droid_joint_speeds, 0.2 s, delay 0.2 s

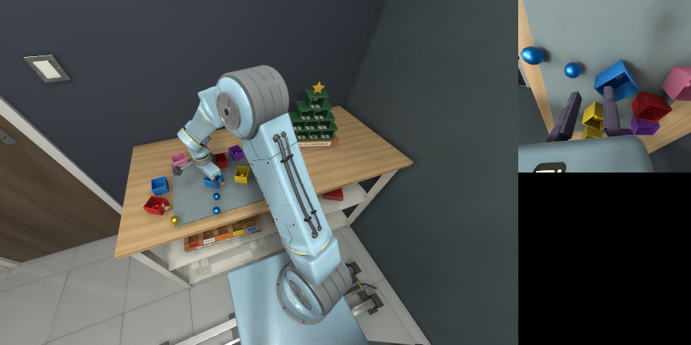R joints -18 31 8 104 -20 53 79, 513 206 90, 0 0 -100, 89 45 0, 35. Torso joints 440. Base. Camera 15 160 626, 63 -21 -75, -32 -95 0

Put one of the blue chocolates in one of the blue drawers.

[-0.03, 0.03, 0.00, 0.14, 0.02, -0.16, 0.04, 0.51, 0.000, 0.000, 0.000, 0.00]
